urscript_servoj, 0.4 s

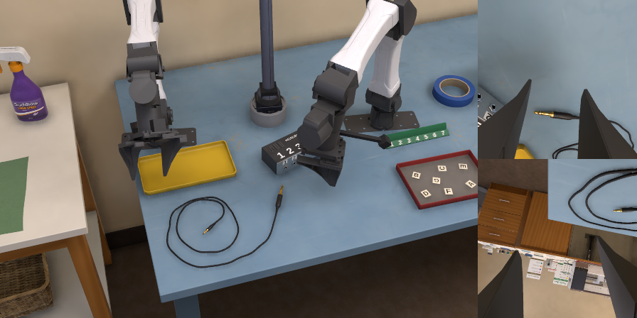R joints 1 -47 144 35 88 -28, 293 -309 118, 73 5 -68, -36 87 -33, 75. L joints 41 8 103 64 85 -66, 313 116 86, 1 -13 -99, 96 -28 4, 50. Camera 1266 -164 1152, -69 4 -72, 9 100 -2
servoj([0.0255, -0.8157, 2.5206, 0.6092, 1.5383, -0.4881]) # right
rq_move(0) # right
servoj([0.7071, 0.1440, 1.7975, 1.1104, 1.4798, -1.1475]) # left
rq_move(85) # left

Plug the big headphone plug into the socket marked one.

servoj([0.7377, 0.3008, 1.6172, 1.2562, 1.3722, -1.5725]) # left
